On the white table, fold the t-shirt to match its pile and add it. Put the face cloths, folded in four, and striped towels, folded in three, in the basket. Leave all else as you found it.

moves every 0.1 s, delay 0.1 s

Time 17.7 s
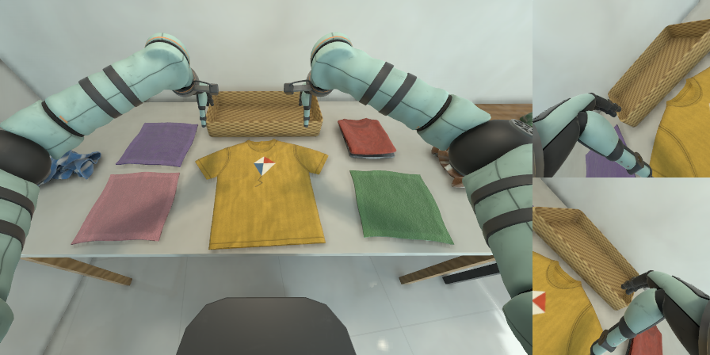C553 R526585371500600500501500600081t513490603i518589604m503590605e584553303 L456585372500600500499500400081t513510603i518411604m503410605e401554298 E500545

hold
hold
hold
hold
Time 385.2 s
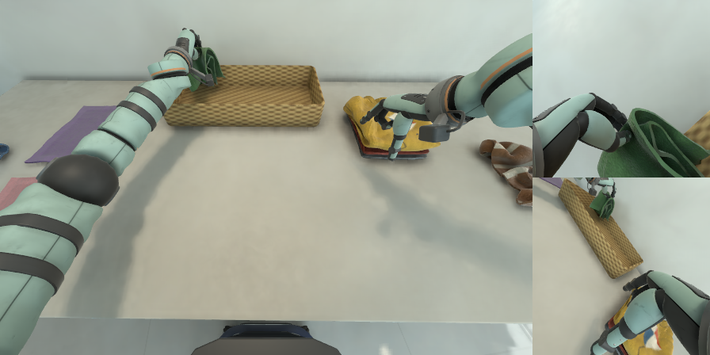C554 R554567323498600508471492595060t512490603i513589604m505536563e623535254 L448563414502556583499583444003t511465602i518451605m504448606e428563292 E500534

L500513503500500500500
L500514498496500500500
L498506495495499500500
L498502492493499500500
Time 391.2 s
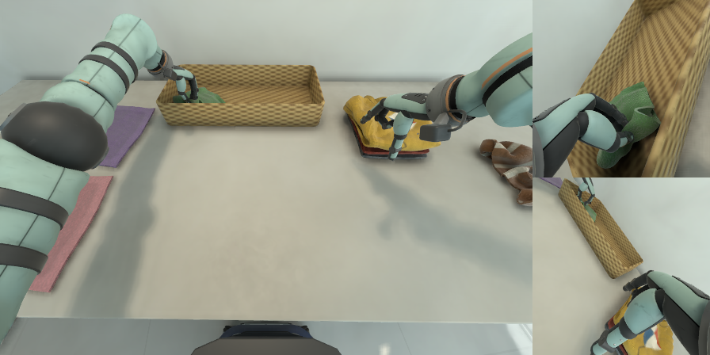C554 R554567322498600508471492595060t512490603i513589604m505536563e623535254 L440587385497600492457491410004t513468604i518453604m504451604e433543295 E500534

L500498496501500499500t502482493i499510497
L500497496502500499500t502483493i499509497
Lt501488496i499506498m500503499
L499498495501499499500t500497499i499500500m499500500
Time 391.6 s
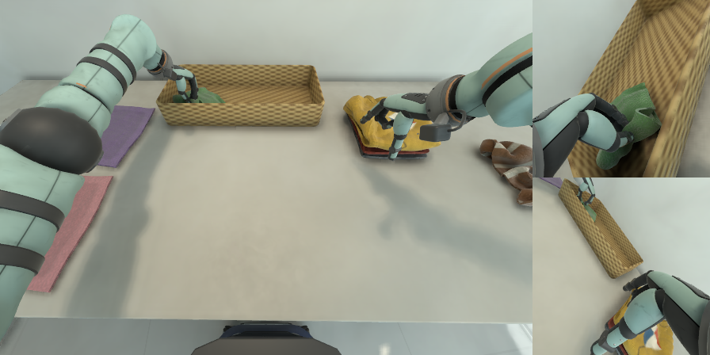C554 R554567322497600508471492595060t512490603i513589604m505536563e623535254 L440587385497600494458493410004t513469604i518453604m504451604e430545295 E500534

L500497496502499499500t500507500i500493501m499495501
L500497496502500499500t500504500i500496501m500497501
L500497497502500499500t500510500i500491500m500493500
L500497497t500504500i500497500m500498500
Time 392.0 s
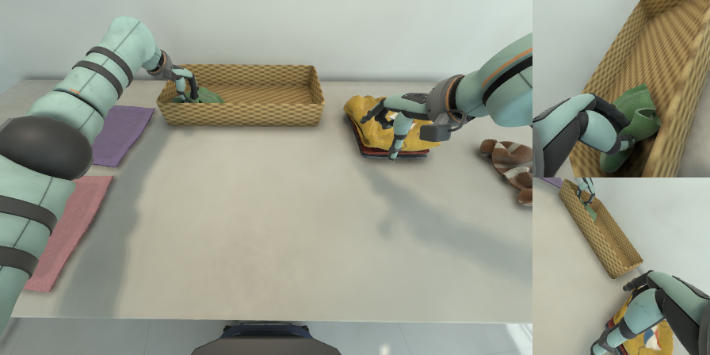C554 R554567322498600508471492595060t512490603i513589604m505536563e623535254 L441586386499600496458496409016t512475604i518447605m503446605e424547294 E500534

L500497497501499499500t500507500i500493500m500494500
L501497497502499499500t500505500i500495500m500495500
Lm500495500
hold
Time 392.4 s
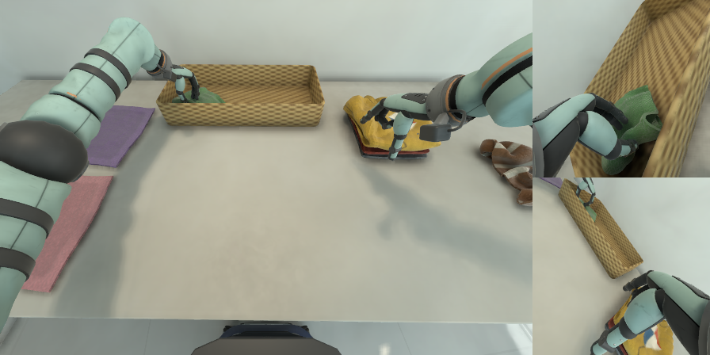C554 R554567322498600508471492595060t512490603i513589604m505536563e623535254 L441586386499600498459498409029t512482604i518440605m503440605e422549293 E500534

L499498497
hold
hold
hold
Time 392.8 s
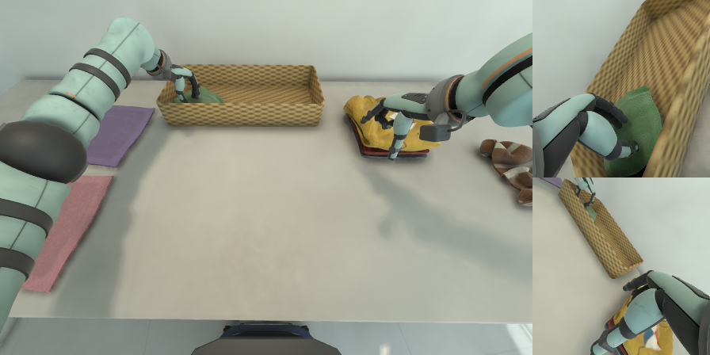C554 R554567322498600508471492595060t512490603i513589604m505536563e623535254 L441586386500600498459498409030t512482604i518439605m503439605e422548293 E500534

L500495497
L500490497501499500500t501501500i500499500
L500485497503499499500
L500482498503498499500t500501500i500499500m500499500
L500481498503498499500
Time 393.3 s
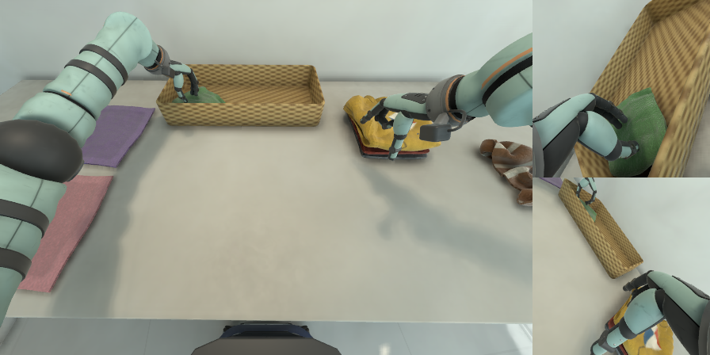C554 R554567322498600508471492595060t512490603i513589604m505536563e623535254 L441582386500600501460501408031t513483604i518439605m503439605e420547293 E500534

L501481498503498499500t500501500
L501484498502498499500
L500488498501499499500
hold
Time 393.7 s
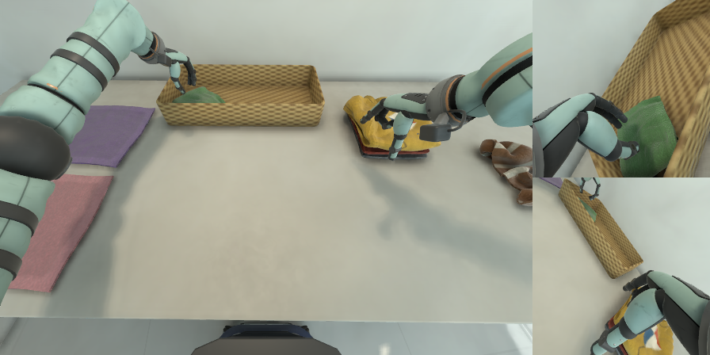C554 R554567322498600508471492595060t512490603i513589604m505536563e623535254 L441575386501600504463504407033t513483604i518438605m503438605e418545292 E500534

hold
hold
hold
L500498498501500500500
Ri501500500m500500503
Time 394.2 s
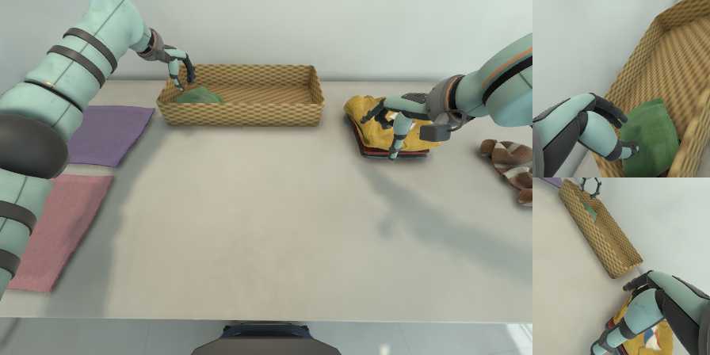C554 R554567322498600508471492595060t512490603i513589604m505536563e623535254 L441574387502600505463505407033t513484604i518438605m503438605e418545292 E500534

Ri502500500m499504519 L499498497
Ri504500500m499524537
Ri504501500m499546536
Ri502500500m501544522
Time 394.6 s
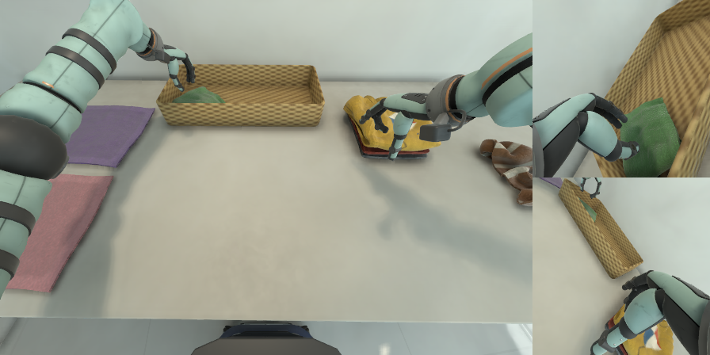C554 R554567322498600508471492595066t512490603i516589604m505547593e623535254 L441574386502600505463505407033t513484604i518438605m503438605e418545292 E500534

Ri501500500m499529505
Rm499515500
hold
Rt500502501i500498501m500501500 L500497497
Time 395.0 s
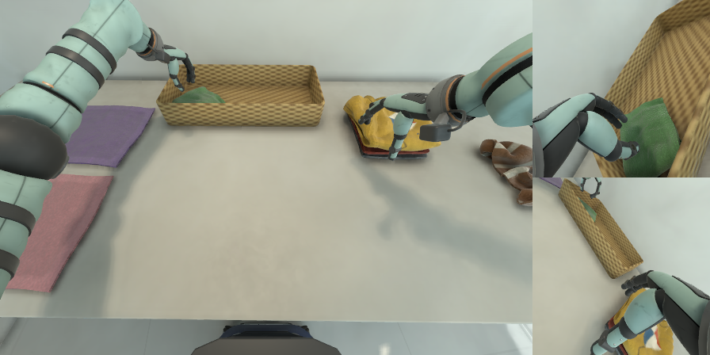C554 R554567322498600508471492595081t512490603i518589604m503588605e623535254 L441574386502600505463505407033t513484604i518438605m503438605e418545292 E500534

R497497498500501500500 L501492496501499500500
R494496497i500493501 L502485495501498499500
R491495496500502500500t500505501m500495500 L504478492502497499500
R488494496500503500500t500507501i500495500m500495500 L506474488503496499500t500499500
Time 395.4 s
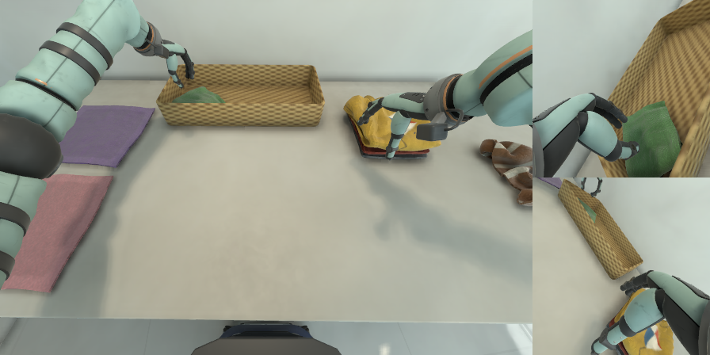C554 R552566322497600508473492596079t513493604i518583605m504586605e622535256 L442568385502600507466507406033t513484604i518438605m503438605e415544291 E500534

R486495495500504499500i500495500m500495500 L509476481503496499500m500501500
R485495495500504499500t500506500i500495500m500495500 L511480475501496499500t500498500i500501500m500502500
R484496495500503500500t500503500i500495500m500495500 L513484468500496499500t500495500i500504500
R485496495499503500500t500505500i500495500m500493500 L516487462500496499500t500499500i500502500m500502500
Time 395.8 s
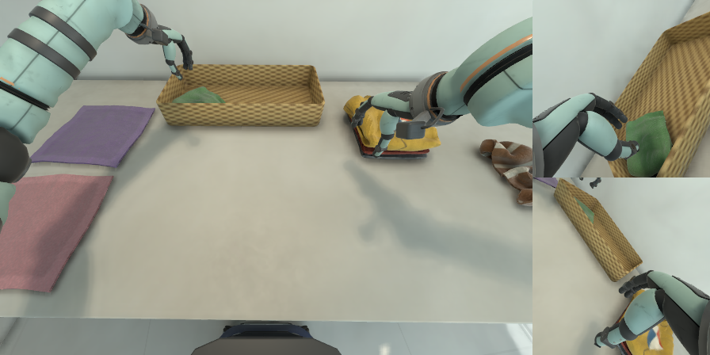C554 R546565320499600508478492597066t513500605i518577605m504580605e619535260 L447561377502600510471510405031t513482604i518439605m503439605e408543289 E500534

R487497495499503500500t500508500i500495500 L517489458500497500500t500497500i500502500
R488497495500503500500t500510500i500495500m500493500 L517491457499497500500t500491498i500506499m500504499
R489497495500503500500t500508499i500495500 L516495458498496500500t500498500i500502500m500501500
R489498496499502500500t500502499i500495500m500495500 L515497460498497499500t500502500i500499500
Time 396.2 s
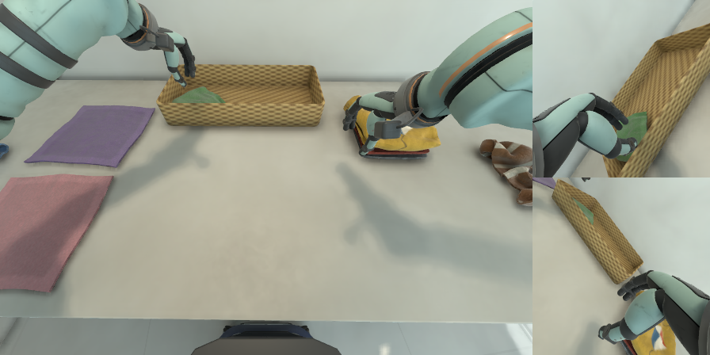C554 R540564318499600507483493598049t513510605i517571605m504571605e614534267 L455557357502599510478510403019t513475603i518444605m503442605e397541282 E500534

R490499496499502500500t500503500i500495500m500495500 L515499461498497499500t500505501
R491499496500503500500t500504500i500495500m500495500 L515501462498497500500t500503501
R491498497500503500500i500495500m500495500 L515502462498498500500
R491498497500503500500t500504500i500495500m500495500 L514503462498498500500
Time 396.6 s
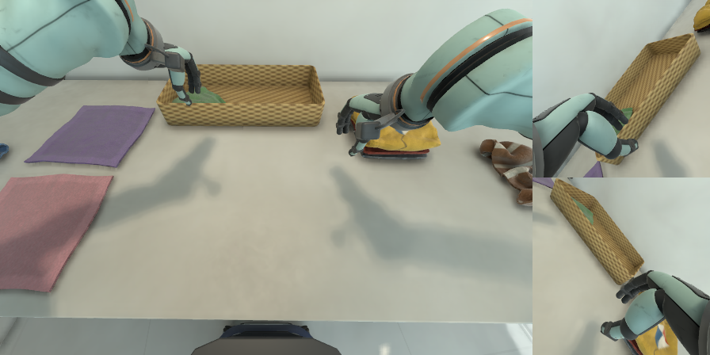C554 R536564317499600506487494599039t513514604i517564605m504566605e611533271 L461558340502600509482509402026t513480605i518441605m503442605e393538279 E500534

R493498496500503500500t500504500i500496500m500495500 L514505462497497500500
R493498496500503500500t500504500i500496500m500495500 L514507462497497500500t500499500i500501500
R494499497t500504500 L513508466498498500500
R495499498500502500500i500497500m500499500 L511508470498498500500
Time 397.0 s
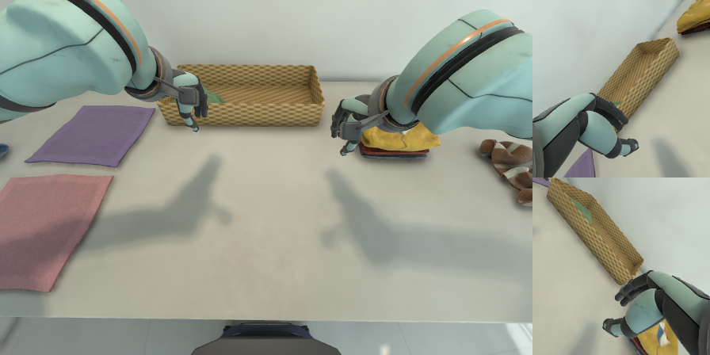C554 R533564316500600506491494599029t513518604i517560605m504560605e608532274 L467562325501600507486507401025t513479605i518442605m503442605e392535278 E500534

R497498498t501514497i500491498m500495499 L509506477
R498498498500501500500t500502500i500499500m500499500 L506504484499499500500
Rt501511497i500493498m500495499 L503502491
Rt499495501i500504501m500501500
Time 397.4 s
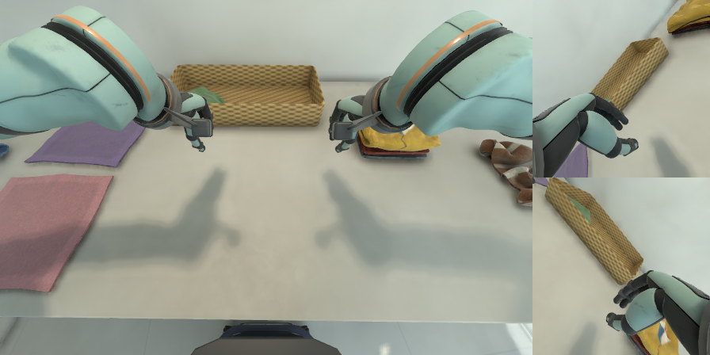C554 R532564316500600505493495600017t513525603i517554604m504557605e607531275 L469564317501600505488505401025t513479605i518442605m503442605e393533279 E500534

hold
hold
hold
hold
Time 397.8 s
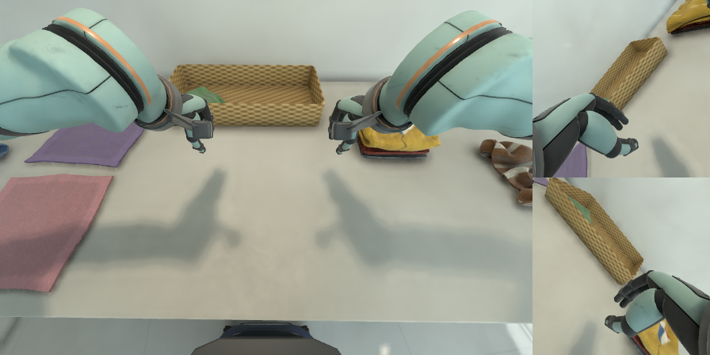C554 R532564316500600505493495600024t512521604i517558605m504558605e607531274 L469564317501600505488505401025t513479605i518442605m503442605e393533279 E500534

hold
L501498500
hold
L500499499
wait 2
B499504500
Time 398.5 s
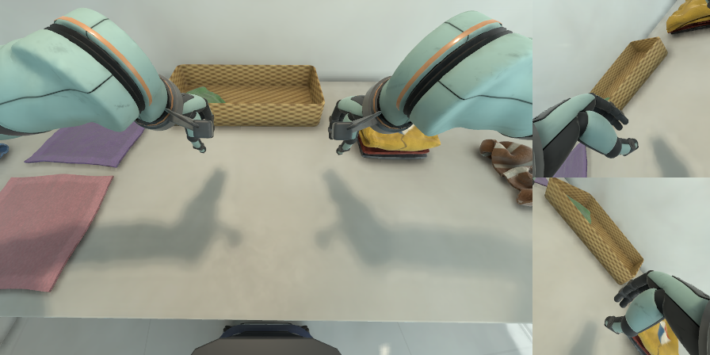C554 R532564316500600505492495600025t512521604i517558605m504558605e607531274 L470564318501600505488505401025t513479605i518442605m503442605e393533279 E500534

B497511500
B494519500
B492526500
B490533500
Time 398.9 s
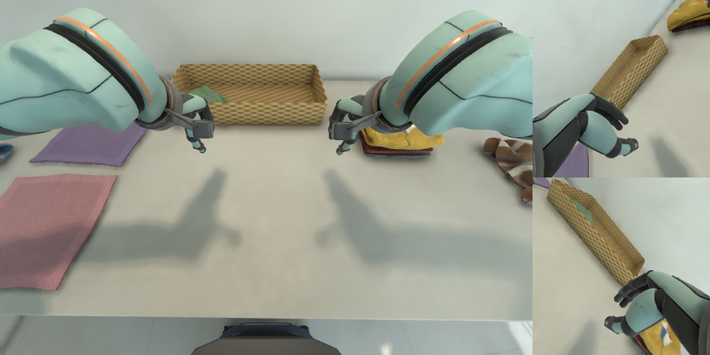C554 R532564316499600505492495600025t512521604i517558605m504558605e604531274 L469564317501600505488505401025t513479605i518442605m503442605e390533278 E500534

B488540501
B487546501
B485552500
B484557500
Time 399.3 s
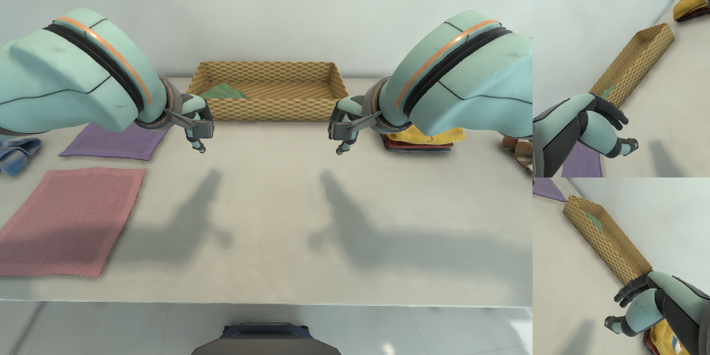C554 R532564316500600505492495600025t512521604i517558605m504558605e603531273 L469564318501600505488505401025t513479605i518442605m503442605e389533278 E500534

B483560501
B482562501
B480565501
B480567501
